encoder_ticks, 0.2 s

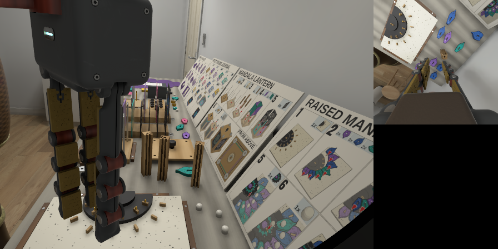R joints 24 58 12 52 0 60 -83, 754 -322 203, -2 1 -100, 85 -52 -2, 36. Torso joints 411. Base. Camera 868 -489 359, -18 92 -34, 97 22 9
2321,2703,2181,2635,2048,2729,1108,36,411,0,0,2048

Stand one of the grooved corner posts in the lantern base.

2321,2779,2141,2546,2049,2775,1108,36,411,0,0,2048
